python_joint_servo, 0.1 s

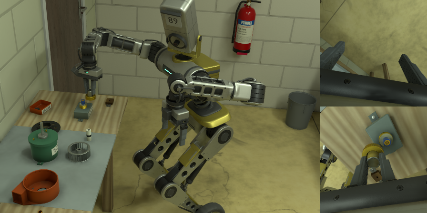R joints 104 37 -88 97 103 -99 -155, 445 -143 127, 0 1 -100, 59 -81 -1, 23. L joints 3 112 15 109 117 -99 23, 331 400 185, 0 0 -100, 0 100 0, 110. Torso joints 221. Base. Camera 1035 1450 1028, -45 -74 -50, -87 50 5
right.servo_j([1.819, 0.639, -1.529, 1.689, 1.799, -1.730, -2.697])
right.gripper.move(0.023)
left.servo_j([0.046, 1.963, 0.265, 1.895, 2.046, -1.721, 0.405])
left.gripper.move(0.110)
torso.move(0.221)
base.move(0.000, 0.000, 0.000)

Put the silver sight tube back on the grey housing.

right.servo_j([1.804, 0.637, -1.532, 1.593, 1.765, -1.738, -2.793])
right.gripper.move(0.000)
left.servo_j([0.048, 1.961, 0.264, 1.896, 2.046, -1.722, 0.406])
